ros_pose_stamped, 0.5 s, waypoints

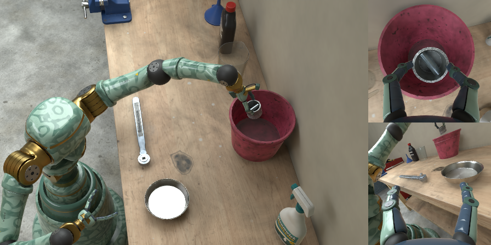R 341 -98 112, 13 99 -7, 96 -14 -25, 83, tips 0 -50 96, 0 49 97. L 550 430 224, 51 27 -81, 46 -89 -1, 44, tips 0 29 96, 0 -26 97. Camera 895 -532 1567, -30 47 -83, 82 58 3
right_pose: {position: {x: 0.3413, y: -0.0984, z: 0.1117}, orientation: {x: -0.605, y: -0.412, z: -0.452, w: 0.511}}
right_gripper: {position: 0.0832}
right_thumb: {thumb_x: 0.0000, thumb_y: -0.0495, thumb_z: 0.0964}
right_index: {index_x: 0.0000, index_y: 0.0490, index_z: 0.0969}
left_pose: {position: {x: 0.5500, y: 0.4303, z: 0.2242}, orientation: {x: -0.926, y: -0.223, z: -0.295, w: 0.074}}
left_gripper: {position: 0.0442}
left_thumb: {thumb_x: 0.0000, thumb_y: 0.0292, thumb_z: 0.0962}
left_index: {index_x: 0.0000, index_y: -0.0259, index_z: 0.0965}

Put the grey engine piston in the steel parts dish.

right_pose: {position: {x: 0.3411, y: -0.0985, z: 0.1119}, orientation: {x: -0.604, y: -0.412, z: -0.452, w: 0.510}}
left_pose: {position: {x: 0.5169, y: 0.2730, z: 0.2225}, orientation: {x: -0.967, y: -0.065, z: -0.245, w: 0.030}}
left_gripper: {position: 0.0296}
left_thumb: {thumb_x: 0.0000, thumb_y: 0.0110, thumb_z: 0.0924}
left_index: {index_x: 0.0000, index_y: -0.0017, index_z: 0.0896}
